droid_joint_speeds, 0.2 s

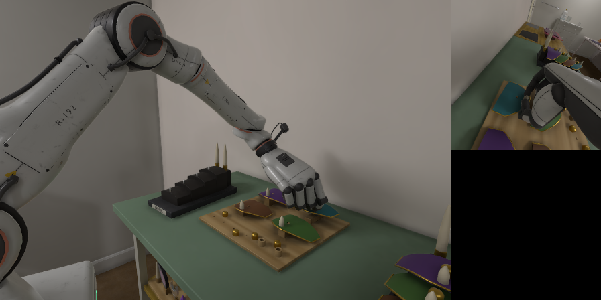R joints -26 39 83 -70 79 118, 733 135 50, 32 -2 -95, 7 -100 4, 0, tips 24 50 154, 27 79 156, 9 62 91, -14 58 81, -31 59 74. Torso joints 450. Camera 227 -386 379, 42 88 -22, 90 -44 -1

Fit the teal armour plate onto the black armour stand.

[-0.16, -0.30, 0.20, 0.00, 0.14, -0.09, 1.00, 0.000, 0.000, 0.000, 0.000, 0.000, 0.000, 0.000, 0.004, -0.005, 0.000, 0.000, 0.000, -0.001, 0.002, -0.007, 0.000]
